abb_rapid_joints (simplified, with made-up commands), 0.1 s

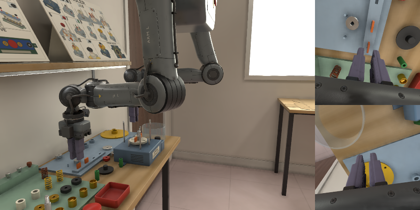R joints -23 8 -17 118 14 -94 15, 282 -188 104, 0 0 -100, 17 98 0, 13. L joints -12 5 -22 103 50 -90 63, 332 186 64, 0 0 -100, -100 2 0, 16. Torso joints 579. Base. Camera -174 819 383, 31 -93 -19, -95 -31 -1
T_ROB_R: MoveAbsJ [-23.2,8.5,-17.0,118.2,13.7,-93.6,15.3], v10, fine, tool0;
T_ROB_R: g_MoveTo 12.9;
T_ROB_L: MoveAbsJ [-11.6,4.7,-22.5,102.6,49.5,-89.8,62.5], v10, fine, tool0;
T_ROB_L: g_MoveTo 15.9;
Set_torso [578.7];
Set_base [0.0,0.0,0.0];

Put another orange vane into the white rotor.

T_ROB_R: MoveAbsJ [-23.1,8.5,-17.1,118.2,13.8,-93.6,15.4], v20, fine, tool0;
T_ROB_L: MoveAbsJ [-11.9,2.8,-20.9,101.0,48.9,-87.8,61.7], v80, fine, tool0;
